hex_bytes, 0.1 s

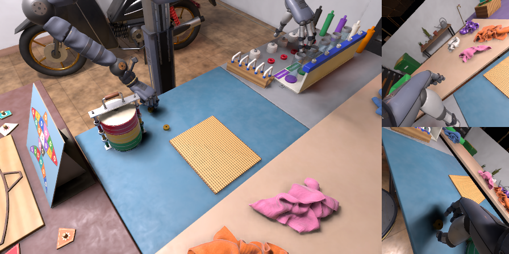R -186 774 791, 0 100 0, 96 0 -29, 25, tips 15 19 124, 15 75 125, 6 43 74, -10 40 66, -22 39 60. L 341 425 748, 0 100 0, -56 0 83, 96, tips 15 12 123, 21 -106 124, 4 -106 125, -13 -107 122, -28 -104 102. Base. Camera 818, 1 76 65, 100 -1 0

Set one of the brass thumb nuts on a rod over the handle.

800800800800800800BCF800800800800800800800800800800800800800800800800800800800800800000800800800800800800800800800800800800800800800800800800
